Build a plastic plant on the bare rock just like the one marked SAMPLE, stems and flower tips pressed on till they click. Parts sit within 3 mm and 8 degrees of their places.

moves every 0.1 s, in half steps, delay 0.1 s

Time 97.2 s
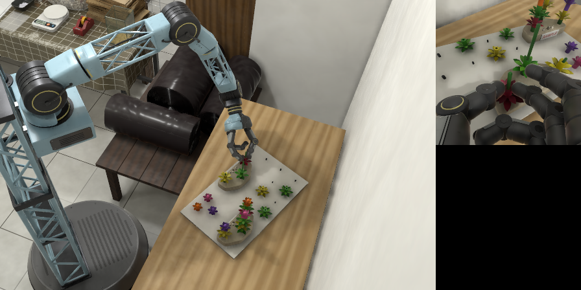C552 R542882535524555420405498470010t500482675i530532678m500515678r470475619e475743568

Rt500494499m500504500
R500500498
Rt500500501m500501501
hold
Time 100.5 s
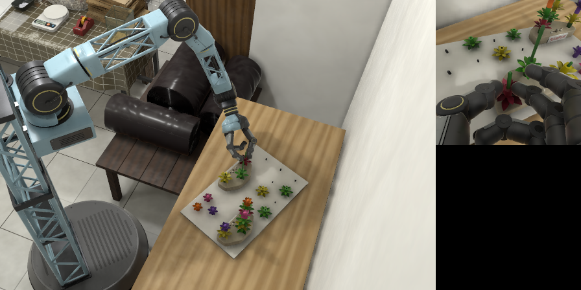C552 R542882535532555423408498461012t500480677i530532678m500515678r470475619e473740570

Rt500495498m500504499
Rt500495498m500504500
Rt500494500
Rt500498501m500501501
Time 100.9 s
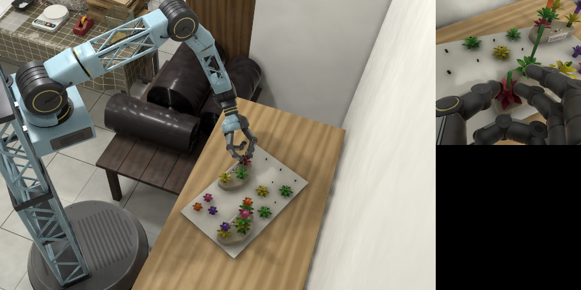C552 R541882535532555423408498461019t500476676i530532678m500518678r470475619e473740570

Rt500502501
Rt500504500
Rt500504500
Rm500501500
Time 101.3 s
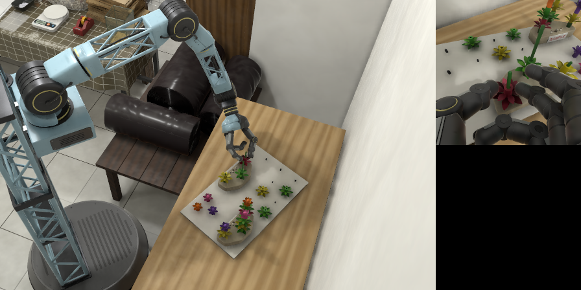C552 R541882535532555423408498461023t500474676i530532678m500520678r470475619e473740570

Rt500502500
hold
hold
R500492500
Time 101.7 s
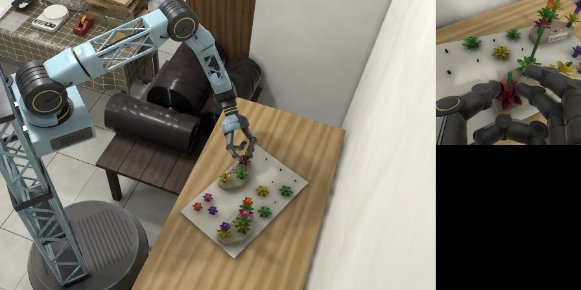C552 R542882535532555423408498461021t500477676i530532678m500521678r470475619e473740570

R500482500
R500458498
R500436496e486444494
R504414494500504500500e482430488
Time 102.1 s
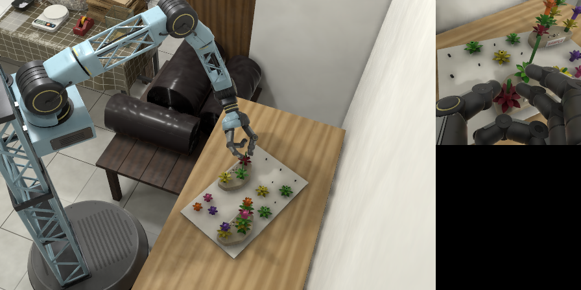C552 R542877535532555423408498461021t500477676i530532678m500521678r470475619e472736569

R510404490500508500500
R520408476500516500500
R530428462500524500500
R538470452500530500500
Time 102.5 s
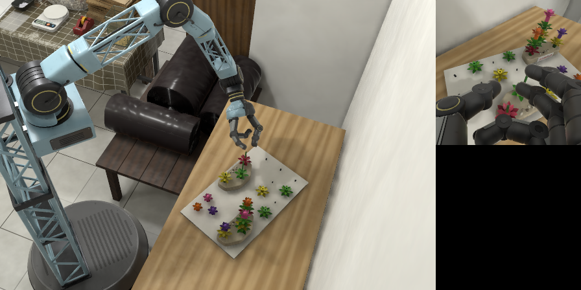C552 R544856531526555421405499468021t500477676i530532678m500521678r470475619e469722564

R542512446500534500500
R544550444500536500500
R542570444500534500500
R538584448500530500500
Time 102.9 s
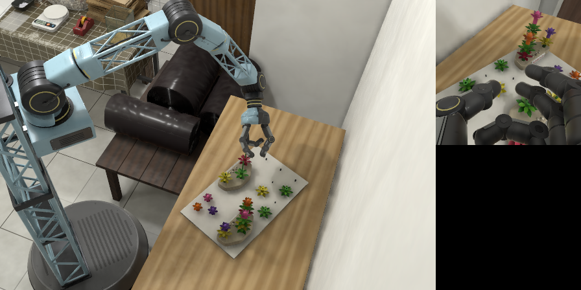C552 R552858522508555417401499490021t500477676i530532678m500521678r470475619e477731555

R534588452502528498500
R528586456502526498500
R524580460504522496500
R518564470502516496500
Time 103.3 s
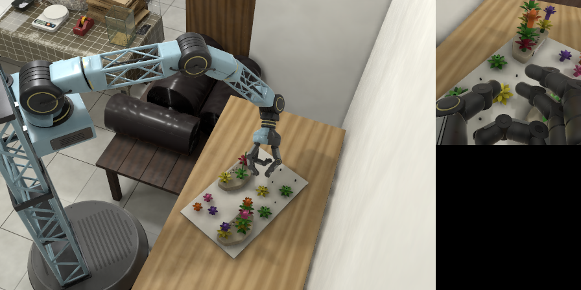C552 R559876511489556418401499512021t500477676i530532678m500521678r470475619e486758546

R514542480500510498500
R506522492
hold
hold
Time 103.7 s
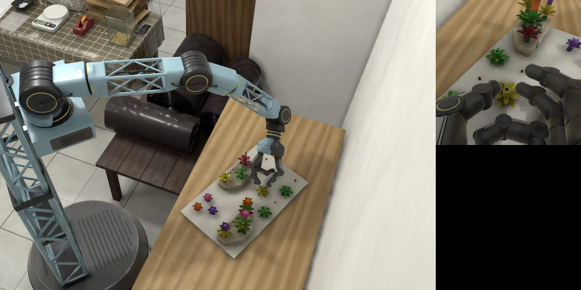C552 R562887506482557420402500521021t500477676i530532678m500521678r470475619e488773541

hold
R500508496
R500518490
R498524488
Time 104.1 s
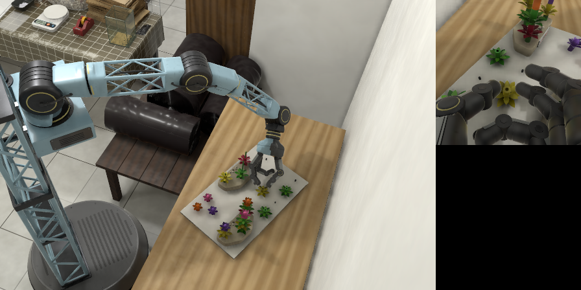C552 R561888506483557420402500521021t500477676i530532678m500521678r470475619e488773541

R500524490
R500520494
R498514496
R500506498
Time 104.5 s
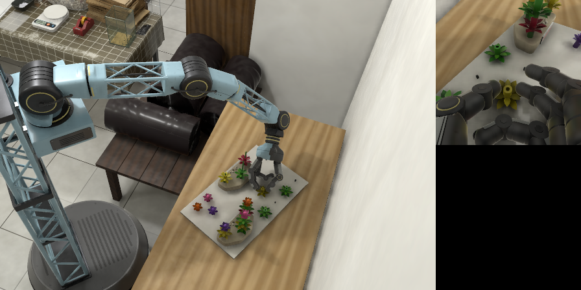C552 R561893504483557420402500521021t500477676i530532678m500521678r470475619e488778540

hold
hold
Rt500506500m500495500
hold
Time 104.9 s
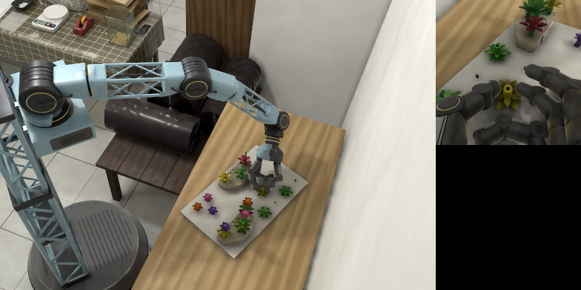C552 R561893504483557420402500521021t500477676i530532678m500521678r470475619e488779539

Rm500495500
Rm500497500
Rt500502500m500497500
Rt500503500m500496499
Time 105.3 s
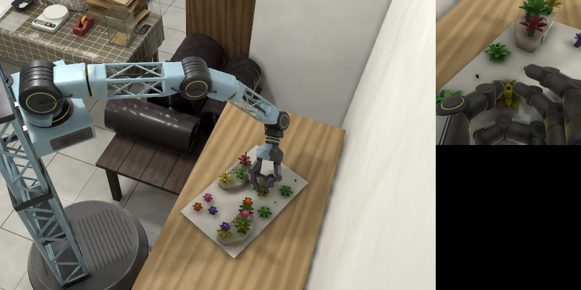C552 R561893504483557420402500521012t500482676i530532678m500516679r470475619e488779539

Rt500504499m500494498
Rt500505499
Rt500506498m500494498
Rt500507497
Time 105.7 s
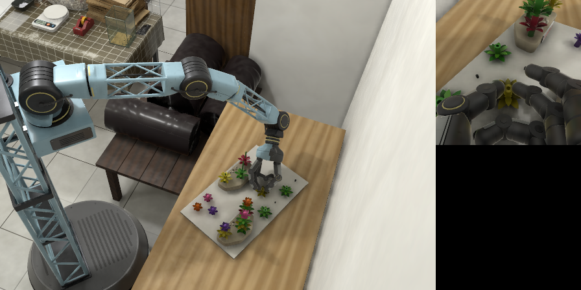C552 R561893504483557420402500521010t500483677i530532678m500515679r470475619e488779539

Rt500507496m500494497
hold
R498498500
R498490500
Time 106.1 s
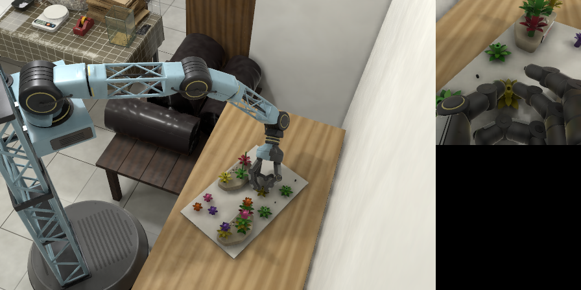C552 R561893504483557420402500521009t500484675i530532678m500516678r470475619e488779539

R500480500e498478508
R500472500
R498464502500498500500
R496454508500490498500
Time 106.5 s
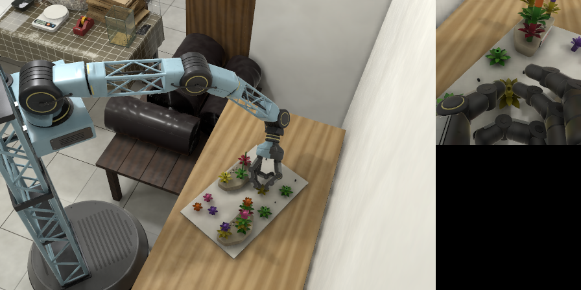C552 R561888504483557420402500521009t500484675i530532678m500516678r470475619e488775541

R492446516500478500500
R488442520500472500500
R486442520500470500500
R484444518500468500500
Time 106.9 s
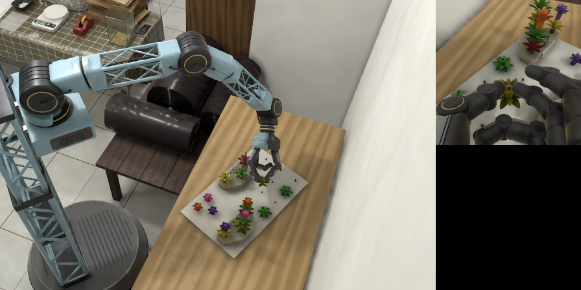C552 R560877507497557418400501504009t500484675i530532678m500516678r470475619e486756545

R482444518500468500500
R478446518500468500500
R476448516500468500500
R472450514500468500500
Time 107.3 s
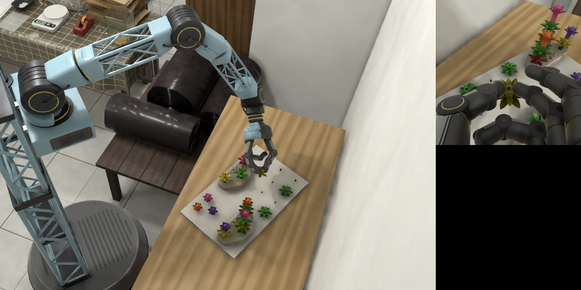C552 R556866511518557420402501479009t500484675i530532678m500516678r470475619e480734551

R470454514500468500500e456422530
R466462512500468500500e454430532
R462468510500468502500
R458476506500468500500
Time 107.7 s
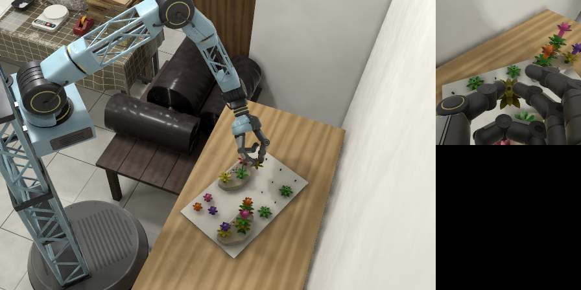C552 R550857514537557427410501456009t500484675i530532678m500516678r470475619e471717557

R456486506500468500500
R456496508500470500500
R462500508500472500500
R468506506500478500500
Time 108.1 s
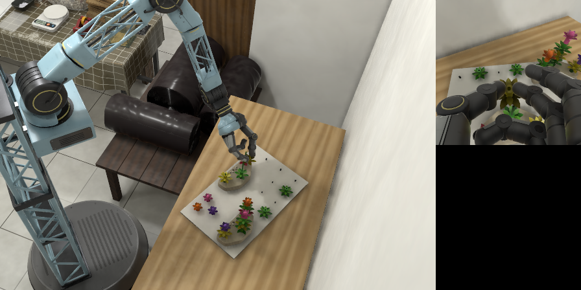C552 R541854516553557437423501436009t500484675i530532678m500516678r470475619e462708563

R478506504500486500500
R488504502500492500500
hold
hold
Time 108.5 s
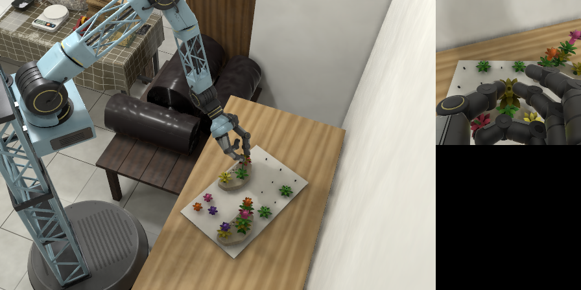C552 R537855517559557443430501429009t500484675i530532678m500516678r470475619e460706565

hold
R500502502506504500500
R500502502514508500500
R500504500514508500500
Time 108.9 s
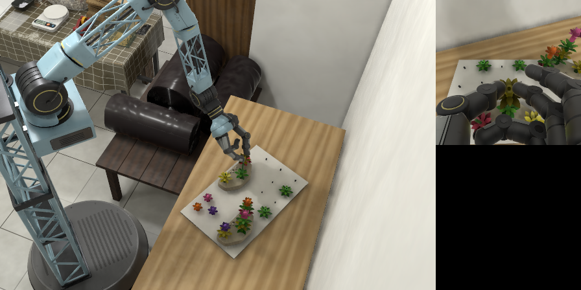C552 R537855517558559444428503430009t500484675i530532678m500516678r470475619e461706564

R500508498
R500510500
R500510500
R500508500
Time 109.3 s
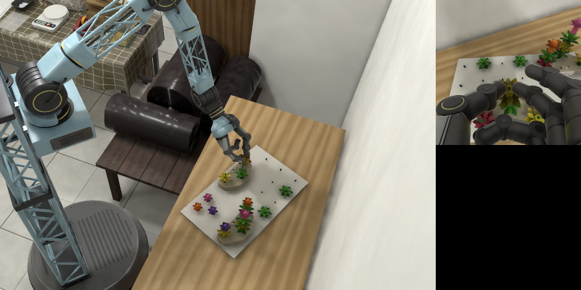C552 R537857517556561445427507432009t500484675i530532678m500516678r470475619e461705562

hold
hold
hold
hold
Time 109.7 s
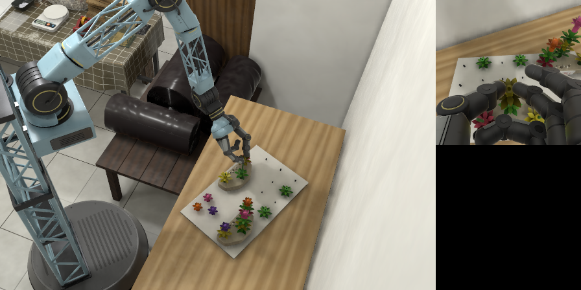C552 R537858517556561445427507432009t500484675i530532678m500516678r470475619e462706562

R500516500
R500532500500502500500
R500546500500504500500
R500550500500504500500
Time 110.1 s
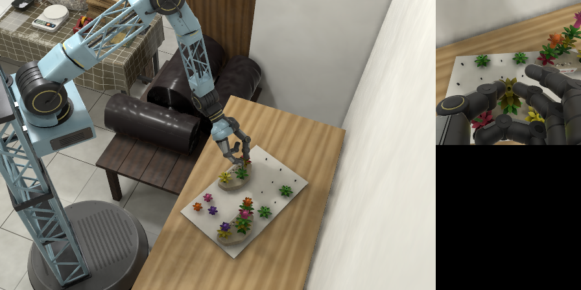C552 R537862517556561444426507433009t500484675i530532678m500516678r470475619e463709562

R498548500500504500500
R500542500
R500532500500502500500e510530510
R500522500e506520508
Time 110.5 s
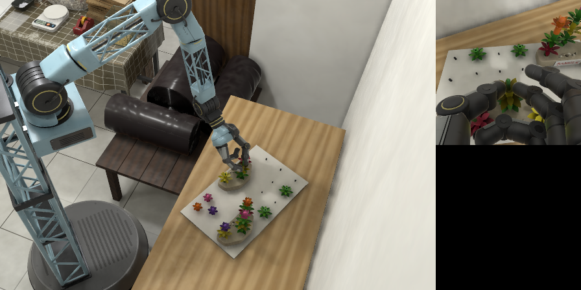C552 R537872517554561443424506435008t500484675i530532678m500516678r470475619e468718564

Re502510504
hold
R498502500t500497502m500497500
Rt500497503m500496500
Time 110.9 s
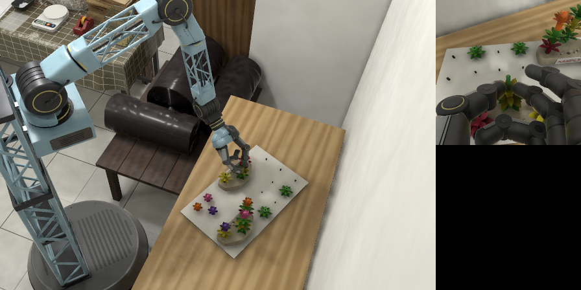C552 R537874517554561442424507436008t500485675i530532678m500516678r470475619e468721565

Rt500492502m500503500
Rt500492501
Rt500495498
Rt500500498m500504499
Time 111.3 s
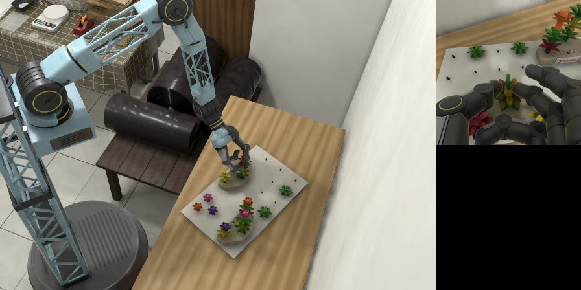C552 R537874517554561442424507435014t500479677i530532678m500516678r470475619e468721565

R500500500t500503498m500504500
Rm500505500
Rm500504501
Rm500504502
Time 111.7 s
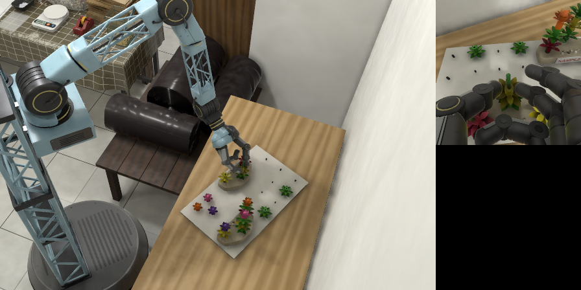C552 R537874517554561442424506435018t500479675i530532678m500520677r470475619e468721565

Rt500501500m500501502
Rm500499501
Rm500497500
Rm500495498
hold
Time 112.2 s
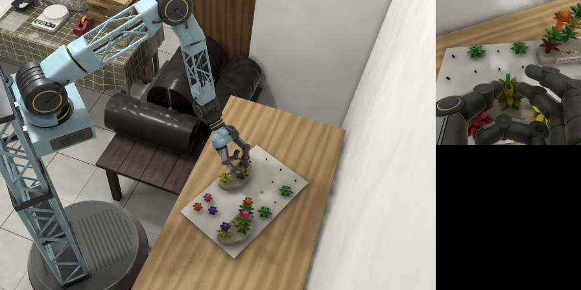C552 R537874517554561442424506435019t500480675i530532678m500522679r470475619e468721565

Rm500498499
hold
R500498500m500501500
R500492500
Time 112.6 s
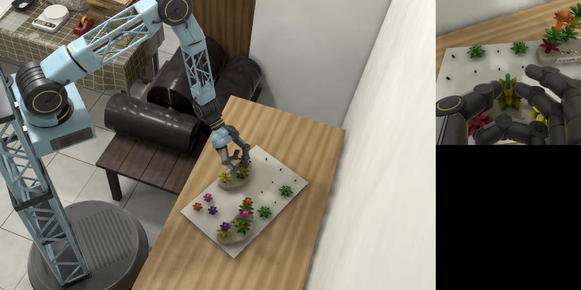C552 R537874517554561442424506435016t500480675i530532678m500519678r470475619e468721565

R502482498500502500500m500502501
R510464486500508500500t500499501
R520448472500514500500t500498501
R530434458498520502500
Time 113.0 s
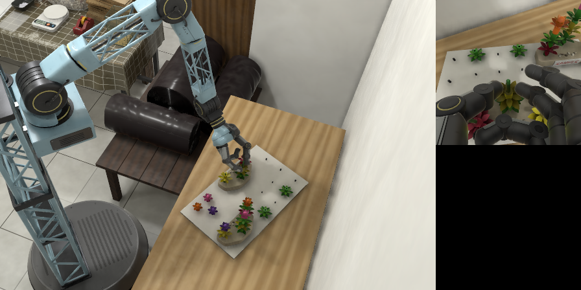C552 R538870516553561441422507437018t500480675i530532678m500520678r470475619e467718564

R538426450496524502500
R544424446496528500500
R548432442496530500500
R550452444496532500500
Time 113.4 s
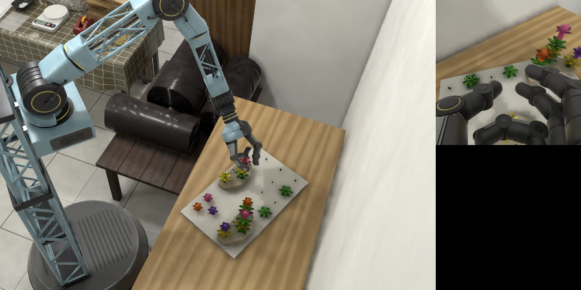C552 R545855506542560432413505451019t500478676i530532678m500521679r470475619e467709555

R550480450494534500500
R544524462492534500500
R536562472490532500500
R528586476492530500500e558620472
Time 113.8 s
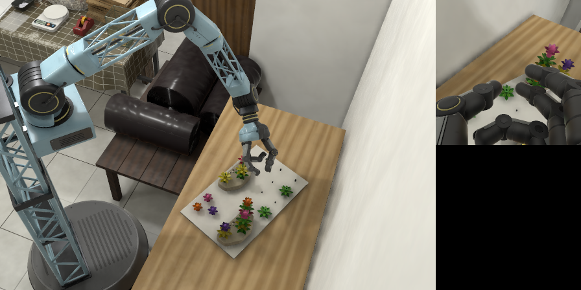C552 R555850495523558422404504474020t500478676i530532678m500521679r470475619e474715546

R520592480494528500500e556624458
R516588474494528500500
R514584470494530502500
R516574468496530502500
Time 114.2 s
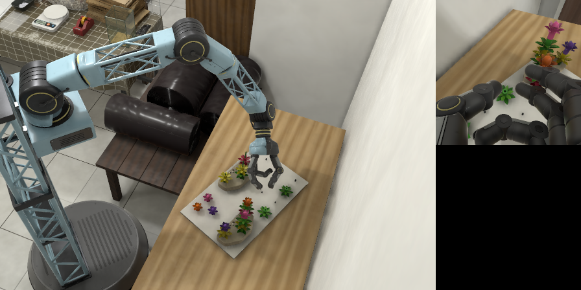C552 R560869489504554416400502496020t500478676i530532678m500521679r470475619e485742539

R516566466498528500500
R514554472498522500500
R508544482498514500500
R504526494500506500500
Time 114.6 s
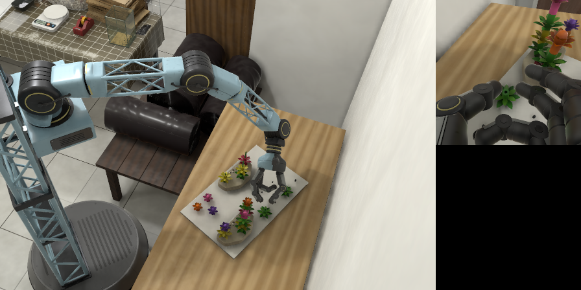C552 R562883483485552416402500518020t500478676i530532678m500521679r470475619e490768531

R500510496500502500500
hold
hold
hold
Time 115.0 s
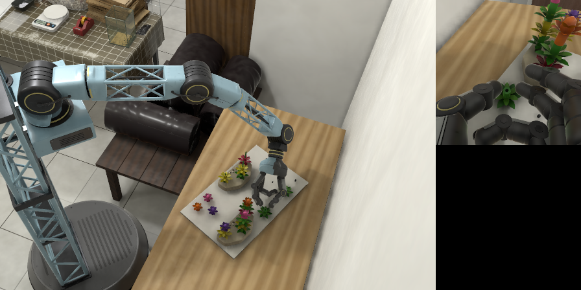C552 R563887482482551416402500521020t500478676i530532678m500521679r470475619e490774530

hold
R500508496
R500518492
R498524488
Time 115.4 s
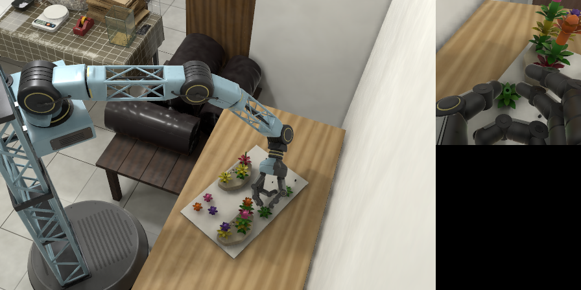C552 R563888481482551416402500521020t500478676i530532678m500521679r470475619e490774530

R498524490
R498520494
R500514498
hold
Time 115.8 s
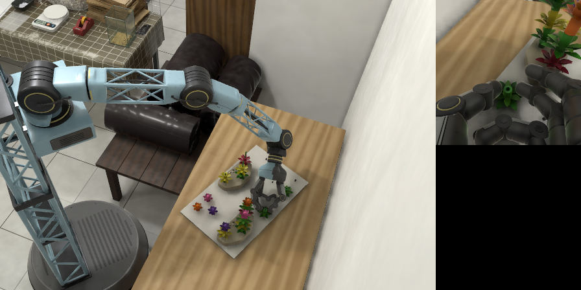C552 R562892479482551416402500521020t500478676i530532678m500521679r470475619e490779528

hold
hold
Rt500505501m500495500
hold
Rt500505500m500495500
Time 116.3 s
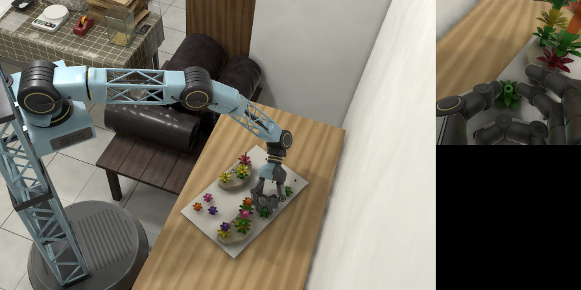C552 R563893479482551416402500521019t500479676i530532678m500520679r470475619e490780528

Rm500497500
Rm500497499
Rt500502499m500495498
Rt500503499m500493498
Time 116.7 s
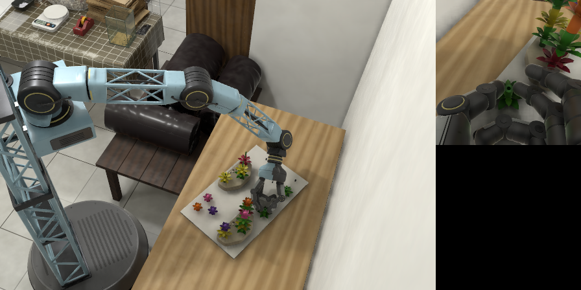C552 R563893479482551416402500521011t500482676i530532678m500517679r470475619e490780528

Rt500504498m500492497
hold
Rt500505498
hold
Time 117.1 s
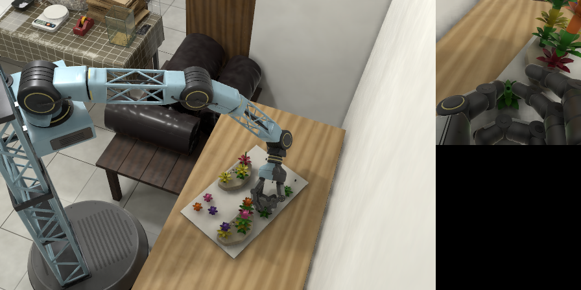C552 R563893479482551416402500521009t500483676i530532678m500515678r470475619e490780528

hold
R498490500
R498480500
R500470500
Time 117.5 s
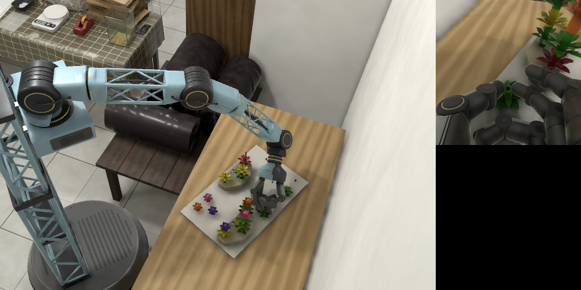C552 R562892479482551416402500521009t500483676i530532678m500515678r470475619e490779528

R500464504500498500500
R500450522500490498500
R500436544500482498500e490404544
R498428562500474500500
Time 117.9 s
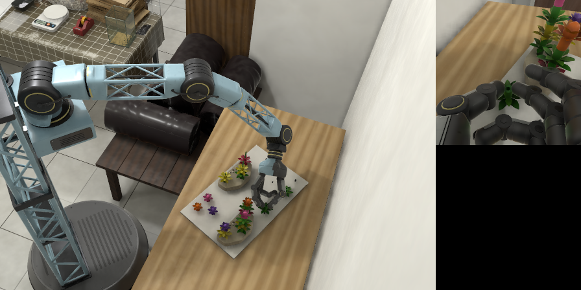C552 R563885481486551415401501517009t500483676i530532678m500515678r470475619e490769530

R495432572500470500500
R491440576500468500500
R487446576502468500500
R481454574502468500500
